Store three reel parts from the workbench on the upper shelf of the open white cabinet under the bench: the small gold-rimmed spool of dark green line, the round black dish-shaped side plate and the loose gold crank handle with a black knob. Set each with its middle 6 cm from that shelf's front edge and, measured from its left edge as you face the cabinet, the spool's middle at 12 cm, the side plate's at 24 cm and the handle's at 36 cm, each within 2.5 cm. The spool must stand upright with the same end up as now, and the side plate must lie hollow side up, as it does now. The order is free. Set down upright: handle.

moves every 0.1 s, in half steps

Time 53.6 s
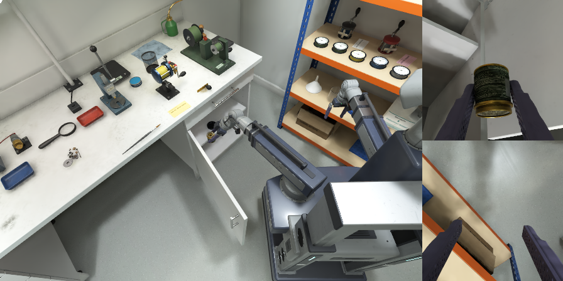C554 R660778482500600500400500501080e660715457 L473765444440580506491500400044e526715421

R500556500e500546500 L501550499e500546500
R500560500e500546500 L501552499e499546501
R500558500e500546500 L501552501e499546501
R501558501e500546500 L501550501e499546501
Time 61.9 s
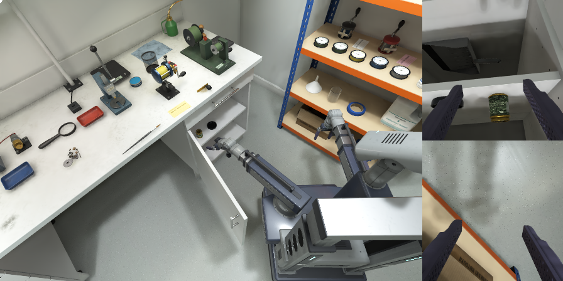C554 R660833482500600500400500501080e660770457 L474816468454573551426500433079e519770418

L557542461476504479500
L549536469480502481500
L535524478484502485500
L522514485490500490500
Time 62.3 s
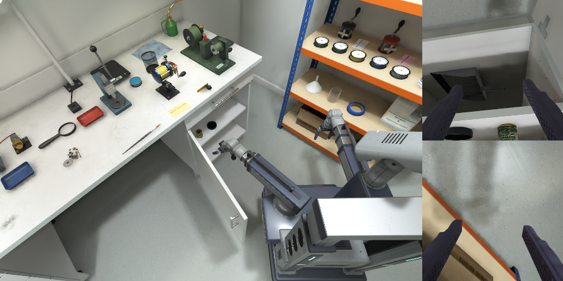C554 R660833482500600500400500501080e660770457 L483823461464584541425500434079e522770417

L510506493
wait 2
L500498500
hold
L499498499
hold
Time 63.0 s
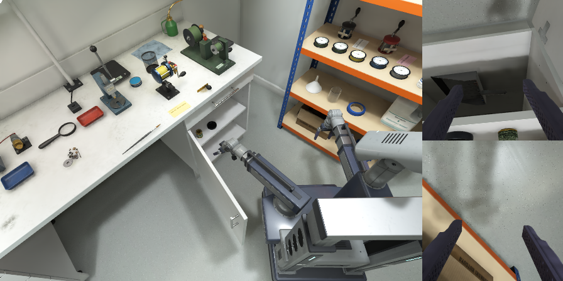C554 R660833482500600500400500501080e660770457 L484823461465585540425500434079e522770417

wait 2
R500496500
R500492500e500494500 L500492500e499494501
R500484500e500486500 L500486500e499486501
R500476500e500478500 L500478500e499478501
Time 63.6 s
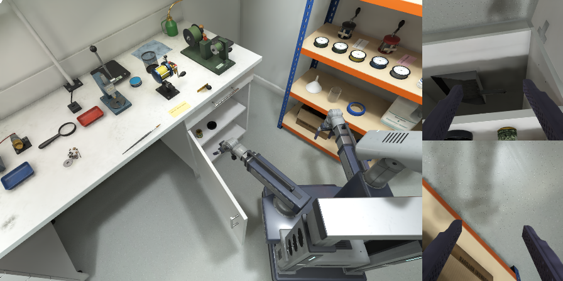C554 R660831482500600500400500501080e660769457 L484822461465585540425500434079e522769417

R500472500e500472500 L500472500e500472500
R500464500e500466500 L500464500e500466500
R501458501e500460500 L500458500e500460500
R501452501e500456500 L500452500e501456499
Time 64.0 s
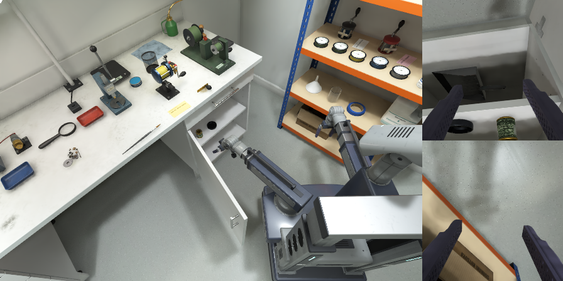C554 R660825482500600500400500501080e660762457 L484815461465585540425500434079e522762417

R501446499e500454500 L501446499e503454497
R501442499e500454500 L501442499e506454494
R500440500e500454500 L500442500e504454496
R500440500e500454500 L500444500e501454499
